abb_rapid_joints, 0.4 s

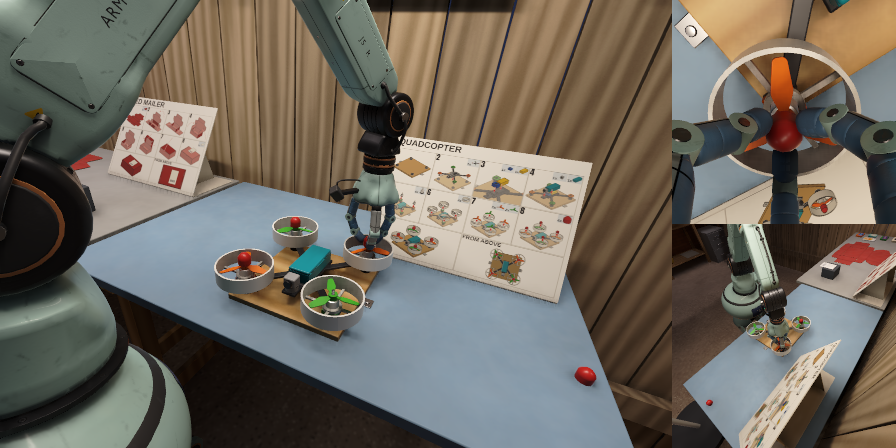R joints 26 24 105 6 42 -54, 411 -210 91, 0 -1 -100, 92 40 0, 19, tips 0 -17 146, 15 9 146, -15 9 146. Torso joints 218. Base. Camera -148 -355 406, 83 33 -45, 40 -91 7
MoveAbsJ [26.0,23.8,105.5,6.2,41.6,-53.9], vmax, fine, tool0;
g_MoveTo 18.7;
Set_thumb [0.0,-17.1,145.9];
Set_index [15.0,8.7,145.6];
Set_middle [-14.8,9.4,146.2];
Set_torso [218.4];
Set_base [0.0,0.0,0.0];

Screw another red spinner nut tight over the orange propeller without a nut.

MoveAbsJ [25.9,23.8,105.7,6.3,41.3,-2.9], vmax, fine, tool0;
g_MoveTo 3.8;
Set_thumb [0.0,-8.6,142.1];
Set_index [4.7,3.1,140.3];
Set_middle [-4.4,1.1,139.8];
